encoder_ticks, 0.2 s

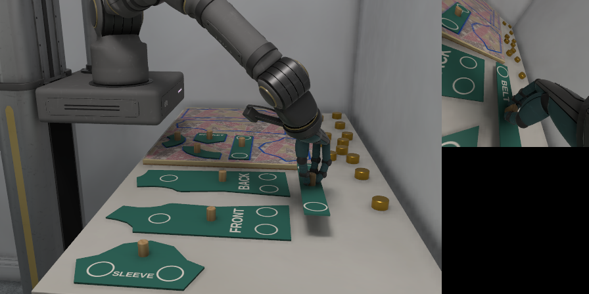R joints 55 68 23 65 20 55 -108, 495 -254 54, 0 0 -100, 64 77 0, 10, tips 13 26 104, 18 49 106, 4 49 105. Torso joints 566. Base. Camera 423 -1047 365, -11 94 -31, 99 12 0
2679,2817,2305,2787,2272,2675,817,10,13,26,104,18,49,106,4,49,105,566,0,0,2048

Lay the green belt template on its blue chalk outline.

2679,2811,2305,2789,2272,2678,820,0,14,33,103,18,45,104,4,47,105,566,0,0,2048
